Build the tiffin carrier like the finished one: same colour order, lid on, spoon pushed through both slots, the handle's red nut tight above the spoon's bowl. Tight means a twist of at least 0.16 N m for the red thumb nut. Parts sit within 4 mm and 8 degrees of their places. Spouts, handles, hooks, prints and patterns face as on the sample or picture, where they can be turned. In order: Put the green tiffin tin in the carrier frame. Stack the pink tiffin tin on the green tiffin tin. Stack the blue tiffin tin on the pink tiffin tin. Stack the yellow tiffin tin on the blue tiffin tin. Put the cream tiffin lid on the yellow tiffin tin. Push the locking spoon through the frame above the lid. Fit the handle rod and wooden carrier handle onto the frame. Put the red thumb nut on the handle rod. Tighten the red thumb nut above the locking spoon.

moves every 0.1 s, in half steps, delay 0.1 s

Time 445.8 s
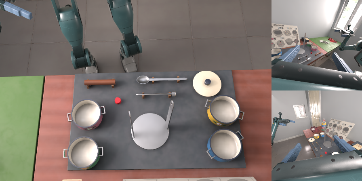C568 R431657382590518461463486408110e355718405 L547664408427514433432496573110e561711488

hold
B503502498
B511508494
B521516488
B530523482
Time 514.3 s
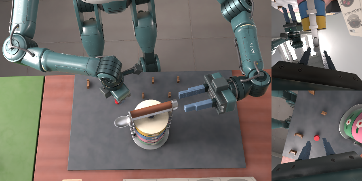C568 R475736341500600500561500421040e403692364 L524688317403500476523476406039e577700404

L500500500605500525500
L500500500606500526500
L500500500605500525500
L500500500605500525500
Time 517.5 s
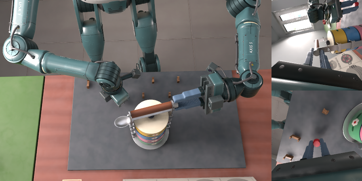C568 R474742340505600501562497421022e402695365 L519688316403500476510591461021e581693403

R506440485507492469500
R509444484507492466500
R509448484507492463500
R506448485507492463500
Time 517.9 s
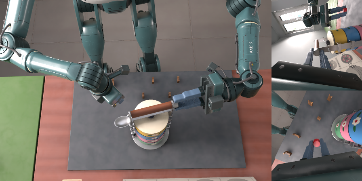C568 R476729337529596507564486425022e395693366 L519688316403500476510591461021e581693403

R506446485505492465500
R507446483504494463500
R507446483504494463500
R505446482504494463500
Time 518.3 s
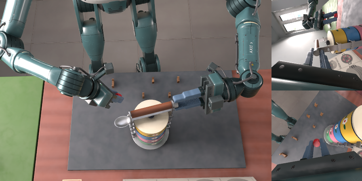C568 R478717333553584512562471427022e390694368 L519688316403500476510591461021e581693403

R505446479504494463500
R505446479502494462500
R505446479502494462500
R505446479502494462500
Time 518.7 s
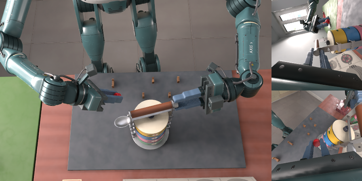C568 R479705329573566517556456430022e388696369 L519688316403500476510591461021e581693403

R504448476503496465500
R504448473501496464500
R504448471502496462500
R503454468502496462500
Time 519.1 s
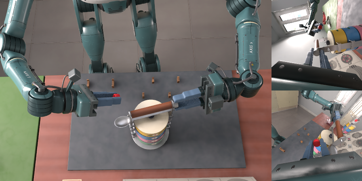C568 R480694324587544521545443431022e390698369 L519688316403500476510591461021e581693403

R502462462501498464500
R501470457499500463500
R501484450501500464500
R505496445501500467500
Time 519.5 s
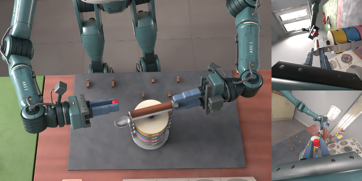C568 R480686315596518523529433431022e397700368 L519688316403500476510591461021e581693403

R517500458500500476500
R524500476494500481500
R517500490465500483500
R505500496437500482500
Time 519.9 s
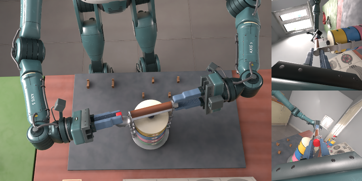C568 R483686308597501524517426434022e407698366 L519688316403500476510591461021e581693403

R500500500421500484500
R500502500424500483500
R500500500452500488500
hold
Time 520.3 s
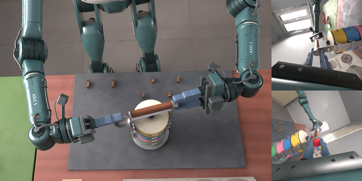C568 R483686307597500524505402481022e409698366 L519688316403500476510591461021e581693403

R500500500497500500500
hold
hold
R506502499500498500500
R512502501500496500500
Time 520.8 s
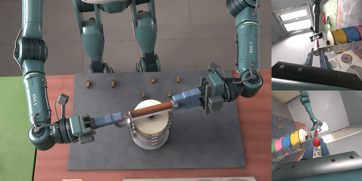C568 R483686307597501524505401484022e409698366 L519688316403500476510591461021e581693403

hold
hold
hold
R504500501
R510498502
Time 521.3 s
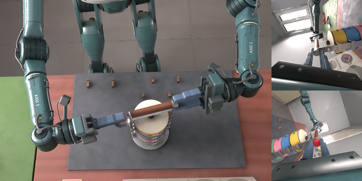C568 R485686308597501525505401484022e411697365 L519688316403500476510591461021e581693403

R513498502
R510500502
R506500502
hold
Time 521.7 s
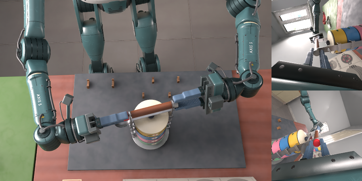C568 R487685308597501525505401485022e412697365 L519688316403500476510591461021e581693403

hold
R502500501545500509500 L500500500458500490500
R502500501590500522500 L498500499415500479500
R500500500606500526500 L498500499397500476500
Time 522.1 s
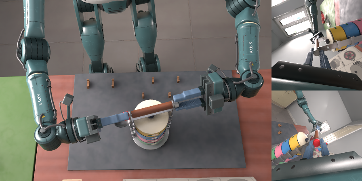C568 R487686308597500525510408463022e412697365 L519689316403501476515581443021e580693403

R500500500605500528500 L498498499395500475500
R501500498605500528500 L500498500395500475500
R500502500607500529500 L500500500397502476500
R500502500610500528500 L499500502395502475500
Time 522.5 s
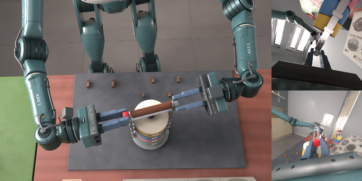C568 R487685308597500525523464410022e410696365 L519688315403500476524514404021e578697403

R500502500608498527500 L499498502395502475500
R500500500605498528500 L499498502398502475500
R500500500607498529500 L499500502395502475500
R500500500607500529500 L499500502395502475500
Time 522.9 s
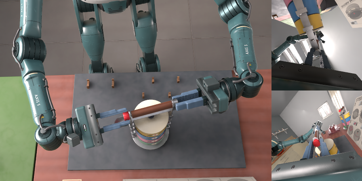C568 R487686308597500525523544413022e409695365 L519688315403500475519440423021e576701403

R498500499607500529500 L499500502396502473500
R500500500607500529500 L499500502398502475500
R501500498607500529500 L499500502395502475500e480518493
R501498498605500528500 L499500502398502475500
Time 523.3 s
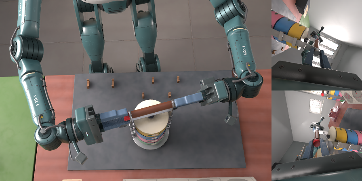C568 R487686308597500525507596473022e407694364 L519688315403500476503401488021e573704402

R498498499606500526500 L499500502398502475500
R498498499606500526500 L499502502395502475500
R498498499606500526500 L499502502397502476500
R498498499608500527500 L499502502395502475500
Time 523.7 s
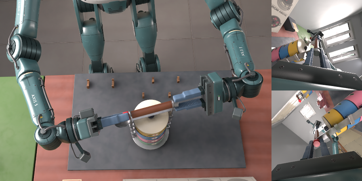C568 R487686308597501525487586549022e406692364 L519688315403501476484422560021e569707401

R501500498606500526500 L502502501398502475500
R501500498609500526500 L502504501395502475500
R498500499606500526500 L500504500398502475500
R498500499606500526500 L500504500398502475500
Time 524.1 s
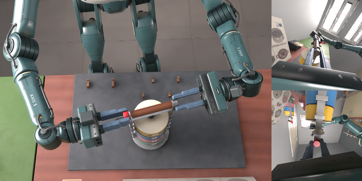C568 R488686308597501525475521594022e404690363 L519688316403501475476490596021e567709400

R498500499606500526500 L500504500398502475500
R498498499606500526500 L501504498398502475500
R500498500606500526500 L501504498398502475500
R500498500606500526500 L501502498398502475500
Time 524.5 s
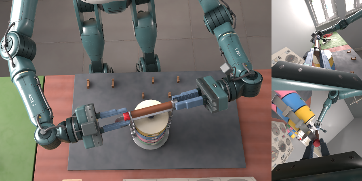C568 R487686308597501525480443580022e403688363 L519688316403501476482563575021e564710400

R500498500600498524500 L503502500396502473500
R500500500563498515500 L503502500396500473500
R498500499524498504500 L500502500402500475500e483506496
L501500498438502483500
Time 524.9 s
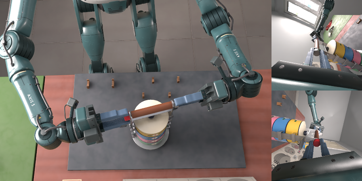C568 R488686308597501525492407536022e402686362 L519688316403500476498599510021e562712399

L501500498477502494500
hold
R499498502
hold
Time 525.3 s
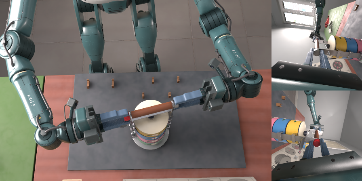C568 R488686308597501525492407535022e403686362 L519688316403500476503600491021e560712398

hold
R498500499498498499510 L503500500500500500510
R498500499498498499509
hold
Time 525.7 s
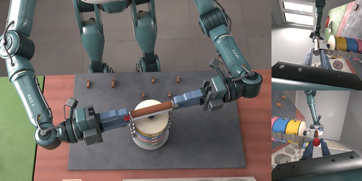C568 R487685308597501525491407536029e402685362 L519688316403500476502600491029e560712398

hold
hold
R499500502
R497500500494500498500 L498500499509500501500
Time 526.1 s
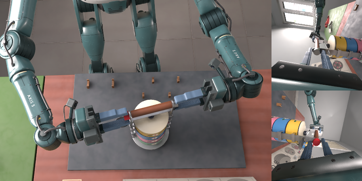C568 R487685308597501526491407536031e403685362 L519688316403500476502600491031e560712398

R497500500456500489500 L498500499545500509500
R500502500417500478500 L500500500582500519500
R502502501398500475500 L502500501599500523500
R500500500394500474500 L500500500602500525500
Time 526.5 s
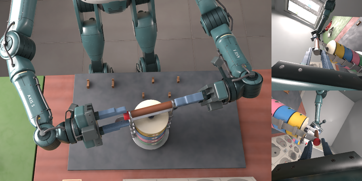C568 R487686308597500526482431570031e403687363 L519689316403501477493595532031e561711399

R500500500392500473500 L500500500604498527500
R500500500392500473500 L500500500605500525500
R500500500394500474500 L500502500603500524500
R500500500394500474500 L500500500603500524500e508496503
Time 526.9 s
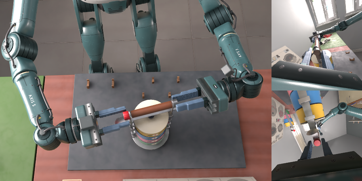C568 R487685308597501525475505597031e404689363 L519688315403501477479544587031e564710400

R500500500392500473500 L499500502605500525500
R500500500395500472500 L500500500604500527500
R500500500395500472500 L500500500605500525500
R500502500394500474500 L500500500603500524500
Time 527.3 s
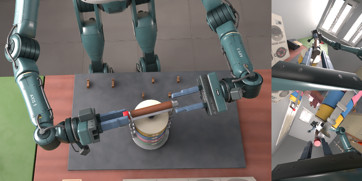C568 R487685308597500525484577562031e405691364 L519689316403500477478466591031e566709400

R500500500394500474500 L500498500603500524500
R500500500394500474500 L500500500603500524500
R500500500392500473500 L500502500605498525500
R500500500392500473500 L500500500605498525500
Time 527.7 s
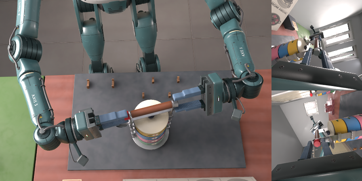C568 R487685308597501525503599488031e406693364 L519689316403501477490409541031e569706401

R500500500394500474500 L500498500602500525500
R500500500392500473500 L502500501602500525500
R500500500392498473500 L500502500605500525500
R500500500394498474500 L500500500605500525500e509490501
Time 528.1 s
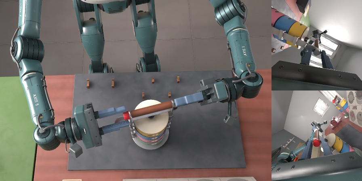C568 R487685308597500525520559422031e408695365 L519689316403500476508406466031e573704402

R500500500394500474500 L500498500605500525500
R500502500395500472500 L500500500603500524500
R502500501393500471500 L500500500603500524500
R503500500392500473500 L500500500605500525500
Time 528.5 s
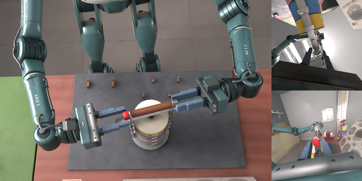C568 R487686308597500525525481405031e409696365 L519688316403501476521459411031e575701402

R500500500392500473500 L500500500605500525500
R498500499394500474500 L500502500602500525500
R500502500394500474500 L500500500602500525500
R502500501401498474500 L500500500605500525500
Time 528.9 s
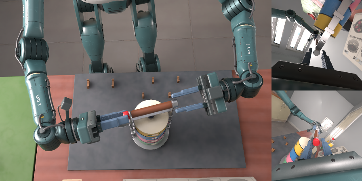C568 R487685308597501525514415449031e411697365 L519689315403500476522536409031e578697403

R500500500435500484500 L500500500605500525500
L500500500596500524500
L500500500560500515500
R500500500
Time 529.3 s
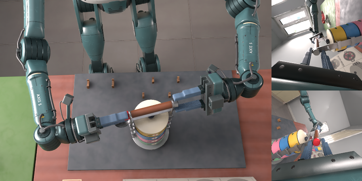C568 R487685308597500525504401484031e412697365 L519688315403500476511590457031e580693403

L500500500503500500500
R500500500500500500469 L500498500500500500469
hold
hold
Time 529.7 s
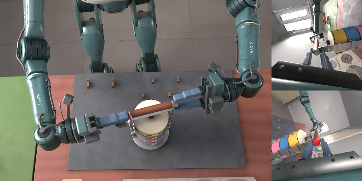C568 R487685308597500525505401484024e412697365 L519688315403500476510591461023e581693403

hold
R500500500508500503500 L500502500492500497500
R500500500544500511500 L500500500456500489500
R500500500584500520500 L500500500419500480500
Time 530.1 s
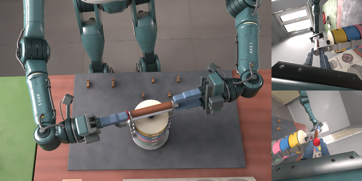C568 R487686308597501525506403479022e412697365 L519688315403500476511589455021e580693403

R500500500604500527500 L500500500400500476500
R500498500605500528500 L500500500398500475500
R500500500605500528500 L499500502398500475500
R500500500606500526500 L499502502396500473500
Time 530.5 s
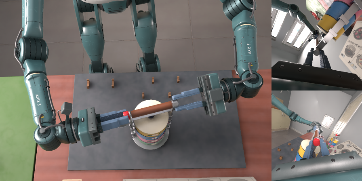C568 R487685308597500525521446419022e410696365 L519688315403500476523534409021e579697403

R500500500608500527500 L499500502396500473500e483522496
R500498500607500529500 L500500500398502475500
R500500500607500529500e502498497 L499500502396502473500
R498500499608498527500 L499500502395502472500
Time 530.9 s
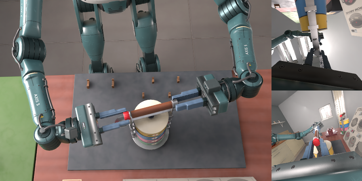C568 R487686308597501525524525406022e409695365 L519688315403500475522456413021e576701403

R498500499606498526500 L499500502398502475500
R498500499608500527500 L500500500398504475500
R500498500608500527500 L502500501395502475500
R500498500605500528500 L502500501395502475500
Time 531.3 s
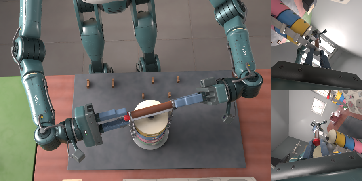C568 R487686308597500525512588454022e408695365 L519688315403501476507405469021e573704402

R498498499606500526500 L500500500395502475500
R498498499608500527500 L499500502397502476500
R500500500608500527500 L500500503396500478500
R498500499608500527500 L502500501394502477500
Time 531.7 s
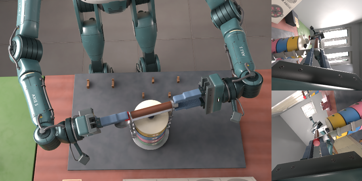C568 R487685308597501525491595530022e407693364 L519688315403501476488411543021e570706401

R500500497609500526500 L502500501395502475500
R500502497609500526500 L502500501397502476500
R498500499606500526500 L502500501396502478500
R498500499606500526500 L502500501396504478500
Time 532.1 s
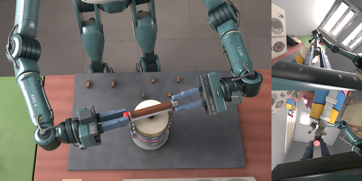C568 R487685308597501526476541588022e406691364 L519688315403502475476470592021e567708401

R498500499606500526500 L502500501397502476500
R500500500606500526500 L502502501397502476500
R499500502608500527500 L502500501395502475500
R500500500608500527500 L503500500395502475500
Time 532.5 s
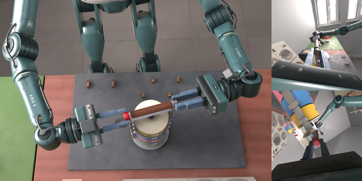C568 R487685308597501525477462589022e404689363 L519688316403501476479547586021e565710400

R500500500606500526500 L503500500398500475500
R499500502599500526500 L503500500397500476500
R499500502563500515500 L503500500395500475500e482508495
R498500499523500506500 L503500500402500475500
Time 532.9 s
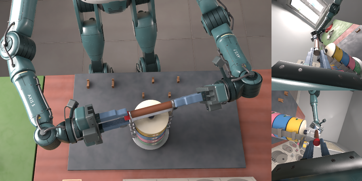C568 R487686308597501525490409540022e403687363 L519688316403500476494596529021e562711399

R498500499 L504500498437500485500
L503500500
hold
hold
